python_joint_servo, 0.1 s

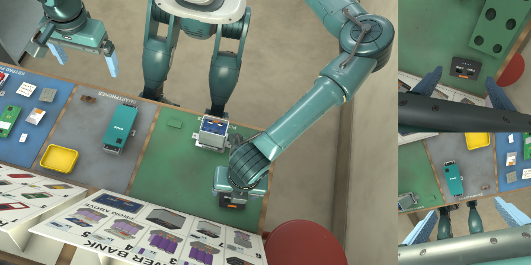R joints 100 38 -81 109 -78 101 -107, 406 -131 252, 0 0 -100, 0 -100 0, 110. L joints 98 37 -120 78 -77 67 45, 542 251 56, 0 0 -100, -15 99 0, 83. Torso joints 358. Base. Camera 774 196 815, -44 -8 -90, -26 97 4
right.servo_j([1.744, 0.669, -1.418, 1.908, -1.353, 1.768, -1.870])
right.gripper.move(0.110)
left.servo_j([1.715, 0.641, -2.099, 1.353, -1.343, 1.172, 0.782])
left.gripper.move(0.083)
torso.move(0.358)
base.move(0.000, 0.000, 0.000)

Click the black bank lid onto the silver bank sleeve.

left.servo_j([1.706, 0.640, -2.100, 1.347, -1.346, 1.164, 0.779])
